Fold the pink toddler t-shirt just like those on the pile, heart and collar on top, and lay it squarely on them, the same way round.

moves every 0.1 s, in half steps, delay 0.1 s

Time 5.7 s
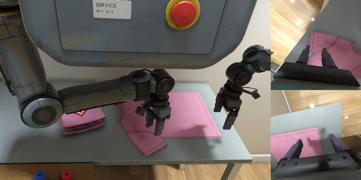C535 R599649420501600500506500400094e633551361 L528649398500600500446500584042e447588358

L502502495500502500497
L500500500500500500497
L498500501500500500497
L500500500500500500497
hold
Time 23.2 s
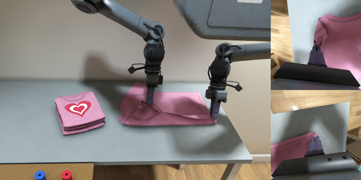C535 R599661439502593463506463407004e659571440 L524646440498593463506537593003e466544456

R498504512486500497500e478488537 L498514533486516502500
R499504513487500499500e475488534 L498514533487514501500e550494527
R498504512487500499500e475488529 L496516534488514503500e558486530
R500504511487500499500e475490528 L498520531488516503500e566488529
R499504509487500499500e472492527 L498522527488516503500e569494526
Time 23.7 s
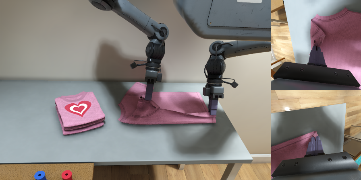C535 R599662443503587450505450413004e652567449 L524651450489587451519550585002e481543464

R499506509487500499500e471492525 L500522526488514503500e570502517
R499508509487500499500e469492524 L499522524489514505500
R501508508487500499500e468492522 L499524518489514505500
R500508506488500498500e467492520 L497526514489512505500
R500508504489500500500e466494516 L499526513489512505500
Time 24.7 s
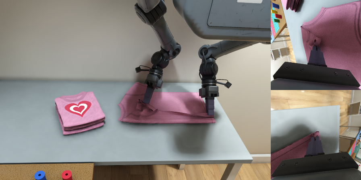C535 R598666446504574433504433426004e633564459 L523663458471574439532567567002e524556456

hold
hold
R500502500
hold
R500500500
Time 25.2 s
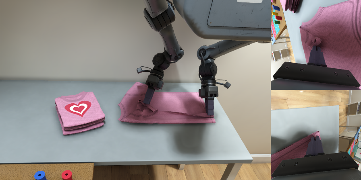C535 R599667446504573432504432427004e632564459 L523664459470574440532567567002e526556455

hold
R500500500498500501500
hold
hold
L500500500499500498500
hold
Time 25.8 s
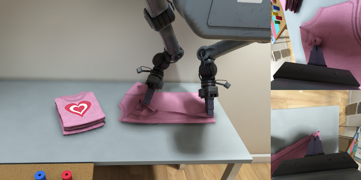C535 R599667446504573432504432427004e632564459 L523664459470574440532567567002e525556455

hold
hold
hold
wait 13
R501496497500500500511 L497498497500500500511
R501492493500500500519 L495498493500500500520
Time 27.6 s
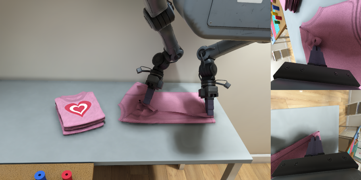C535 R599666446504573432504432427004e632564459 L523664458471574440533567567002e524556455

R501492491e516492507 L497498493
R501494491500500500528e513490510 L497498493500500500524
R500494494e509492507 L497496493
R501492493500500500523e511494506 L495496493500500500509
R501492493e513494505 L497498493
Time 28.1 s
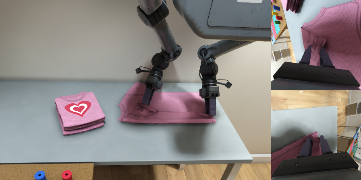C535 R599664444504573432504432427040e636562460 L522663456470574440533567567040e518554459

R500494494e509494505 L498498494
L498498496
R501498497 L499500498
hold
hold
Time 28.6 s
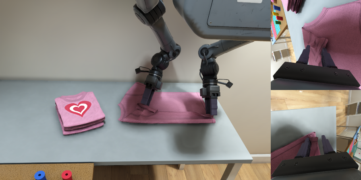C535 R599663443504573432504432427040e638561461 L522663456471574440533567567040e517554459

hold
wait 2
R499502509506498500500 L500502506506498498500
R499502518513498501500e516488508 L504502516513496495500
R496502523516500502500e522482513 L504500520515494494500
R498502522516500502500e522484511 L506502519515494494500
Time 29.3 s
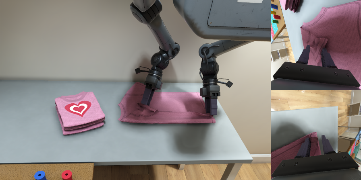C535 R598664446504578438505438422040e641559462 L522663458474579445533561572040e509551462

R501502519515500500500 L508504519515494494500
R498502520515500500500 L508502519514494492500
R498502522516500502500 L506502519515492494500
R498502520516500502500 L503502518515492494500
R499504520518500501500 L507502517515494494500
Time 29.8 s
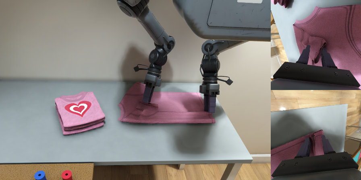C535 R598664451504586449506449414040e646556463 L524664463482587454531550581040e498547465

R498504520518500501500 L505502517513494495500
R498502522515500500500 L508502519513494495500
R500502522515500500500 L506502519515494494500
R498502522516500502500 L505502517516494496500
R499502520516500502500 L505502517514494497500
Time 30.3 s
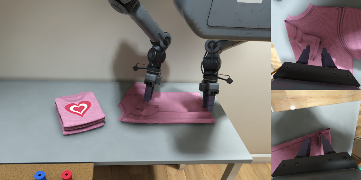C535 R598665457503593463506463407040e650555463 L525664468489593466528536589040e490546465

R501502513 L505502511509496496500
hold
R497500499
hold
hold
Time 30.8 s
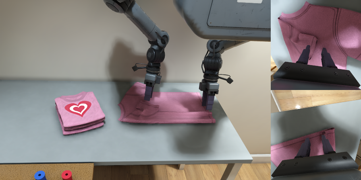C535 R598666459502595469507469405040e651555463 L526664470491595471527531591040e488545465

hold
R500502496509500501500 L500496504502502499500
R501504493515502500500 L500492511506504500500
R503506492518502501500 L499490513508506499500
R500504496520500501500 L499490513507506497500
R500504496520500501500 L499492513508506499500
